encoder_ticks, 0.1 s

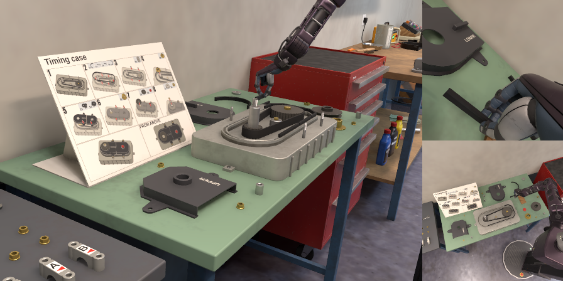R joints 65 72 -121 80 20 -32 117, 402 -510 76, 0 0 -100, 70 -71 0, 1, tips 13 32 104, 20 45 105, 5 46 105, -8 34 50, -18 33 45. Torso joints 883. Base. Camera 978 997 455, -24 -91 -33, -97 23 7
2787,2862,671,2962,2279,1678,3377,1,13,32,104,20,45,105,5,46,105,-8,34,50,-18,33,45,883,0,0,2048

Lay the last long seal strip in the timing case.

2842,2814,686,2993,2358,1590,3315,0,14,37,102,19,42,104,5,44,104,-9,35,49,-17,34,45,883,0,0,2048
